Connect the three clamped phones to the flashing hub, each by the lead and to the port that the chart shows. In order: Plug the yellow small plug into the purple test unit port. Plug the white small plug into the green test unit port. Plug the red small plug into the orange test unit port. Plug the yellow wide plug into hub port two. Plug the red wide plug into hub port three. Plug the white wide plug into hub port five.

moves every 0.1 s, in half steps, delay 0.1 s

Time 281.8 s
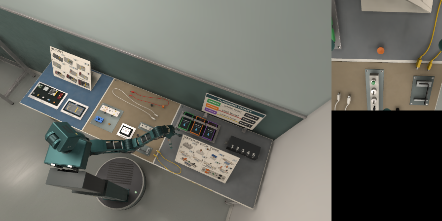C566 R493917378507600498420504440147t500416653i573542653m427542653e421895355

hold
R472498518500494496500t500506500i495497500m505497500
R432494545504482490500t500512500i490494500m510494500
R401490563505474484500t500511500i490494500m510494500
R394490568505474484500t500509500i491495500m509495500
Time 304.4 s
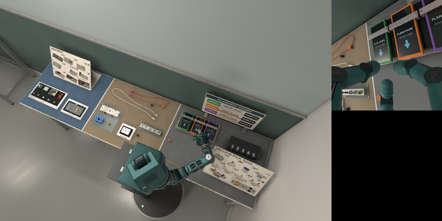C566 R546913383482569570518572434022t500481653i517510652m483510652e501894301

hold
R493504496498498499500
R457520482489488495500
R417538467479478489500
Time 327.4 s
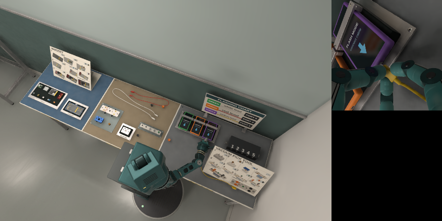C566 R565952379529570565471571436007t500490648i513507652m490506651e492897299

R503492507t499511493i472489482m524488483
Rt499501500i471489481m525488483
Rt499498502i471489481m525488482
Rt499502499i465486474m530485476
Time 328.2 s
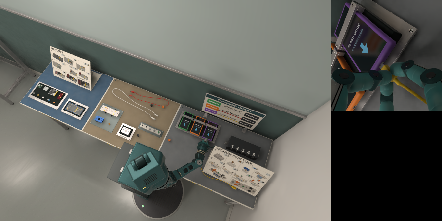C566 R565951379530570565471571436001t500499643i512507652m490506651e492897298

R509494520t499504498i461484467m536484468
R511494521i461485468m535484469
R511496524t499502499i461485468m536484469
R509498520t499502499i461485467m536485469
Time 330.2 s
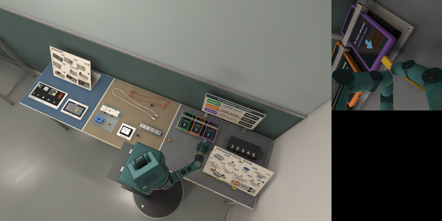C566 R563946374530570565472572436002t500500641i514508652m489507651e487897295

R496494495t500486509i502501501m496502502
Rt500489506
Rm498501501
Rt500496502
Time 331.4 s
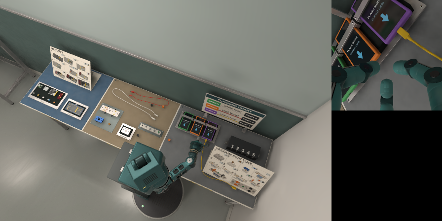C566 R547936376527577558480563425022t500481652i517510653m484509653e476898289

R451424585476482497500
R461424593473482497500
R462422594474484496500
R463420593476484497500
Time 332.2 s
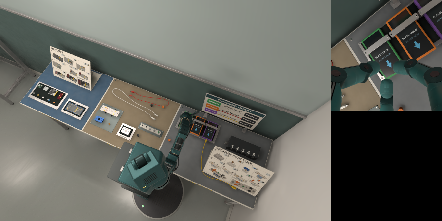C566 R529906410521592534502535406022t500480652i517510653m484509653e492891320

hold
hold
hold
B499500500
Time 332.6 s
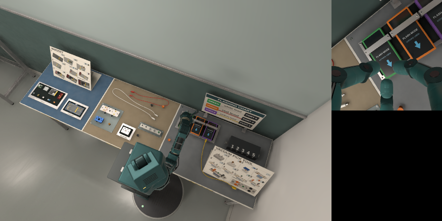C566 R529906409521591535503535406022t500480652i517510653m484509653e493891321

B493500500
B483500500
B471500500
B459500500
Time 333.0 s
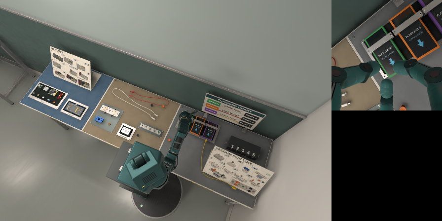C566 R526906411520592535502535406022t500480652i517510653m484509653e490891322

B450500501
B443500501
B437500501
B434500500
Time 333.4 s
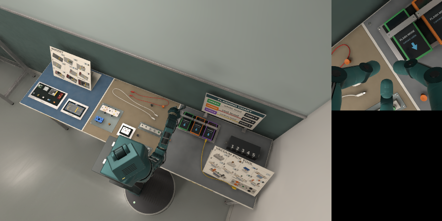C566 R504906420521591535503535406022t500480652i517510653m484509653e471891330

B433500500
B435500501
B438500501
R500500500 B444500501
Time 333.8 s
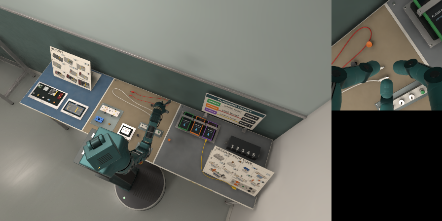C566 R478906431521591535503535406022t500480652i517510653m484509653e445891341

B451500500
B461500500
B472500500
B484500500
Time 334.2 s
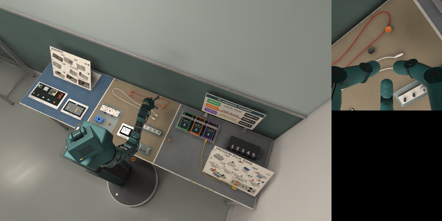C566 R459906439521591535503535406022t500480652i517510653m484509653e425891349

hold
hold
hold
hold
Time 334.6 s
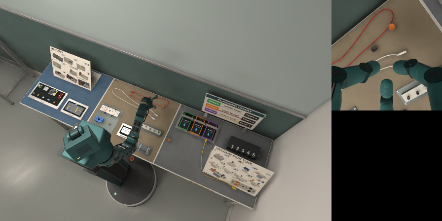C566 R458906439521591535503535406022t500480652i517510653m484509653e422891350

hold
hold
hold
hold
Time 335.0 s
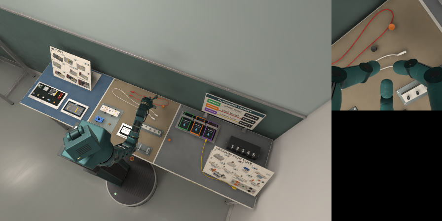C566 R457906439521591535503535406022t500480652i517510653m484509653e422891350

hold
R501502498
R500508500e500508500
R497520501e500522500
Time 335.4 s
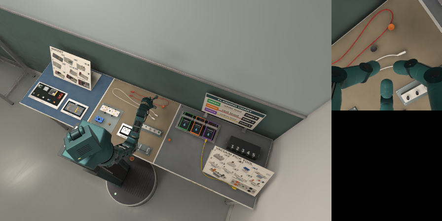C566 R458906439520591535503535406022t500480652i517510653m484509653e422891350

R499532502e502534501
R500542500e500542500
R503552499e499546497
R501554498e498546496
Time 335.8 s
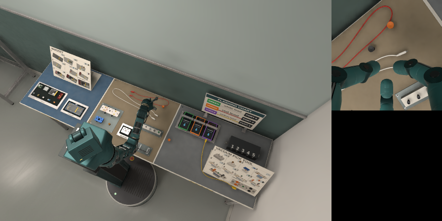C566 R458914439521591535503535406022t500480652i517510653m484509653e422897350

R500548500e499544497
R498542499e500542500
R498540499e500542500
R500542500e500542500
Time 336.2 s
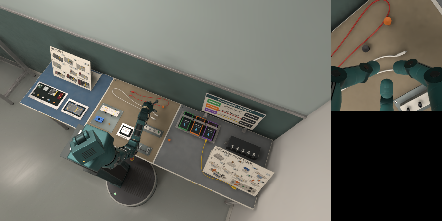C566 R458924439521592535503535406022t500480652i517510653m484509653e421907350

R500542500e500542500
R500540500e502542501
R500542500e500542500
R500542500e500542500
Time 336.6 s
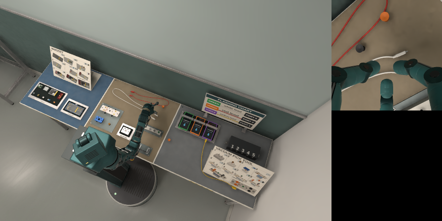C566 R458933439521591535503535406022t500480652i517510653m484509653e421916350

R500540500e500542500
R500540500e500542500
R500540500e500542500
R500540500e500542500
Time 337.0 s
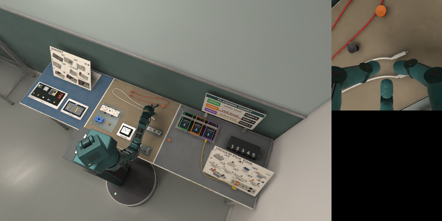C566 R458942439521591535503535406022t500480652i517510653m484509653e421925350

R500536500e501540503
R500528500e503538507
R500516500e502524504
hold
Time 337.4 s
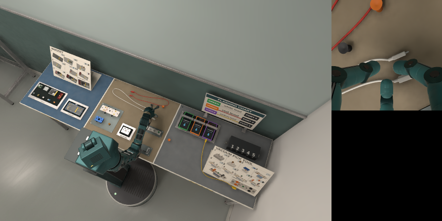C566 R458949439521591535503535406022t500480652i517510653m484509653e422934350

hold
hold
hold
hold
R504514500
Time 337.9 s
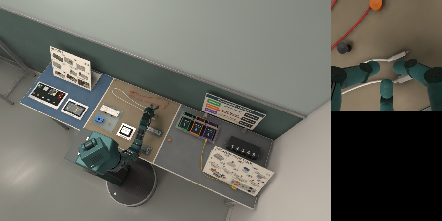C566 R458949439521591535503535406022t500480652i517510653m484509653e422935350

R507524500
R506520499
hold
hold
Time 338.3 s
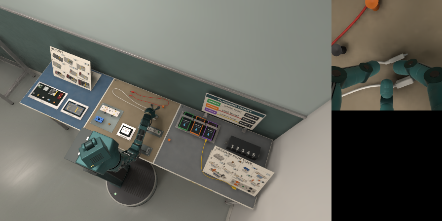C566 R459953439521591535503535406022t500480652i517510653m484509653e421935349

hold
R502506504500508500500
R506514506500514500500
R506514506
R502512501500504500500
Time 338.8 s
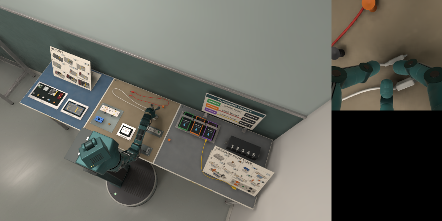C566 R459954440522592534498535406022t500480652i517510653m484509653e421935350

R500510500
R500510500
R504504505495500504500
R505500510487500509500
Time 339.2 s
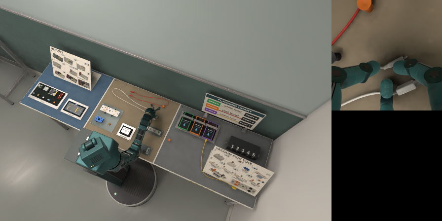C566 R460956440523591533496535406021t500480652i517510652m484509653e421935349

R509498515477500514500
R512500519471500520500
R513502520466500521500
R512506519463502517500
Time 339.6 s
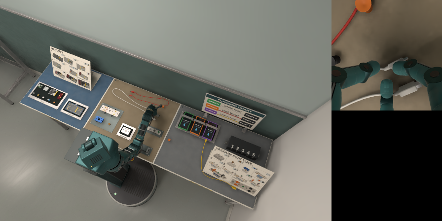C566 R461956443514597520494521402021t500480652i516509652m484509653e426930359

R509502515470502510500
R504502509479500503500
R500504504488500497500
R499506502493500493500
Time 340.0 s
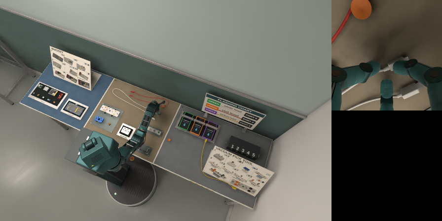C566 R463957445506600497492498400021t500480652i516510652m484509653e432919372

hold
hold
hold
R505500496498512499500
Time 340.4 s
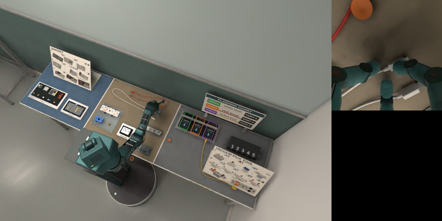C566 R463958445509599494492495400021t500480652i516509652m484509653e431918373

R511500493499522497500i501501500
R516500489499516497500
R518500486
R513502491502500501500
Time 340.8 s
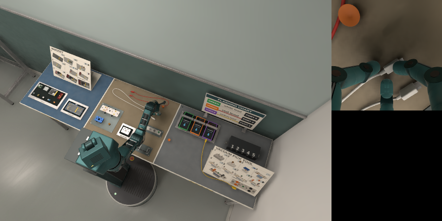C566 R465958444509599492482494402021t500480652i517510652m484509653e431919373

R504506498502500504500
R500508500502500504500
R500506500502500504500i499500500
hold
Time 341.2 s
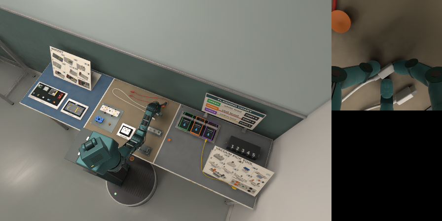C566 R466959443507600493482495402022t500480652i517510652m484509653e432919372

Rt500502500i501500500m502499500
Rt500505500m504497500
hold
Rt500505500m504498500
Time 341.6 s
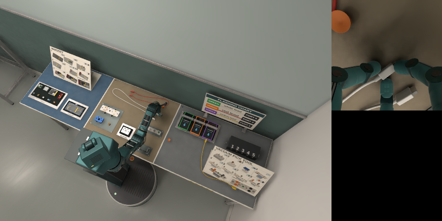C566 R466959443506600494482495402020t500482652i518510652m485509653e432919372

Rt500502499i495497498m504498498
Rt500505497i490494496m508496495
Rt500506496m509495494
Rt500509496i489494495m510494494
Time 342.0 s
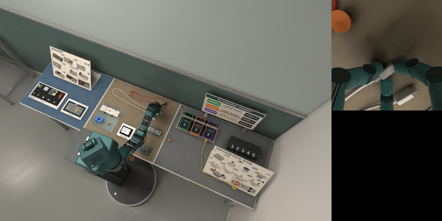C566 R466959443506600494482495402016t500485652i517510652m488507652e432919372

R500504500499500497500t500509496i491495496m511494494
R496504502490498486500t500510496m512493494
R495502504476496473500t500511495i492495496m513492493
R494500506468492461500i491494496m514491493
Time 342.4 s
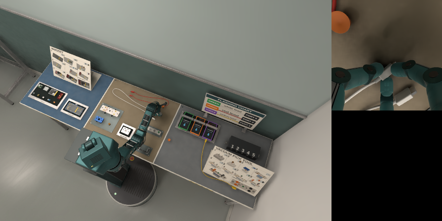C566 R466959443511599492482494402012t500486652i513508651m488507651e431919373

R491498506463488453500t500512494i490494495m515490491
R490500505462486451500i489493494m515490490
R491502506464484449500m515490490
R492504505470486453500m515489491
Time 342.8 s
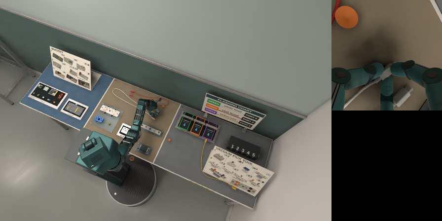C566 R466958443542586470484474405011t500486652i513507651m489507652e423914381

R493502503477490462500i490494494m514489491
R496500502486496477500m514489491
R499496502496498495500m514489491
R503482499508500514500m514489491
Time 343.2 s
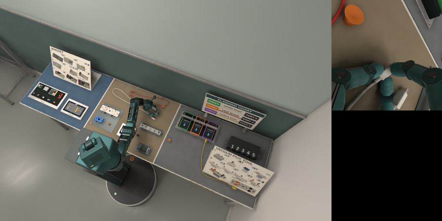C566 R465958444565564460482462409011t500486652i513507651m489506651e416910386

R505468496516500524500m514488491
R504472498513500517500t499512494m514488491
Rt499512494m513488491
Rt499513494m513487491
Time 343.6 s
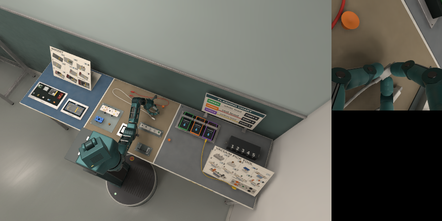C566 R465954444558574465486467407011t500486652i513507651m489507652e418913383

Rt499513494m513487491
Rt499513494m513487491
Rt499512493m513487490
Rt499512493m513487490
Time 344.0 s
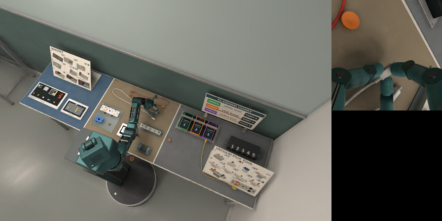C566 R465953444557574465486467407011t500486652i513507651m489507652e418913383

R498492499t499512494i491494495m513486491
R498482499t499512494i491494495m513487491e500482500
R500468500t499512494i491494495m512487491e500466500
R500456500t499513493i491494495m513486490e502456501
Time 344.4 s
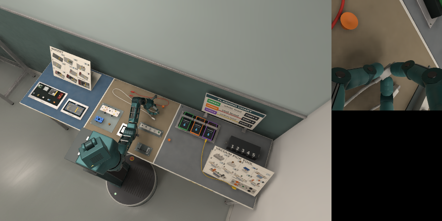C566 R465952444557574465486467407011t500486652i513507651m489507652e418912383

R501448498t499513493i492494495m513486490e502456501
R500446500t499513493i492494495m513486490e502454501
R500452500t499512494i492494495m512486491e502456501
R500458500t499512494i492494495m512486491e500458500
